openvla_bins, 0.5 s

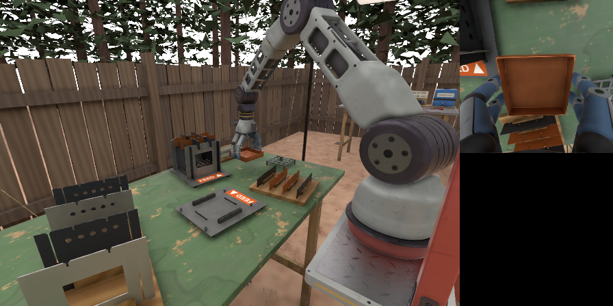R 73 -4 1027, 2 95 32, 77 -22 60, 106, tips 18 -61 148, 18 61 148, -18 61 148, -18 -61 148. Camera 414, -2 -95 -32

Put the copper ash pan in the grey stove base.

119 147 39 128 125 128 184 128 128 128 128 128 128 128 128 128 128 128 128
